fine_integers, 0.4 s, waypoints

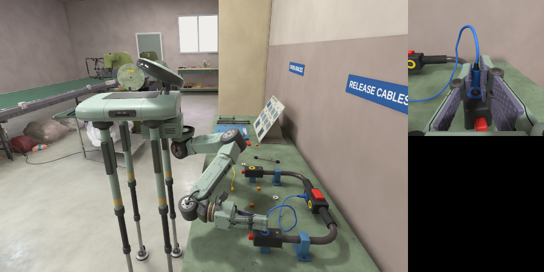R 505 -594 120, 95 -32 1, -32 -95 2, 12. Base. Camera 314 -1156 633, 2 93 -36, 100 -3 -2
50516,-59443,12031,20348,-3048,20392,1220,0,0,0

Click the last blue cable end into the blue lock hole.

50514,-59448,10943,20352,-3053,20391,41,16,-4,3
